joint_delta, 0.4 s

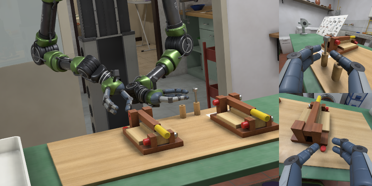R joints -22 -37 127 32 -42 64, 394 -100 96, 83 -1 -56, 13 -97 21, 31, tips 0 -25 146, 12 24 146, -12 24 147. L joints -62 -19 91 -94 -77 -161, 376 160 88, 58 82 0, 82 -58 0, 21, tips 0 19 145, 12 -19 147, -12 -18 147. Torso joints 705. Base. Camera 2006 -485 586, -93 27 -26, 30 95 -12

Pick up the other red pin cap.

R505493424582568311499t500500500i500500500m500500500 L500500500500500500499t500500500i500500500m500500500 B500500500
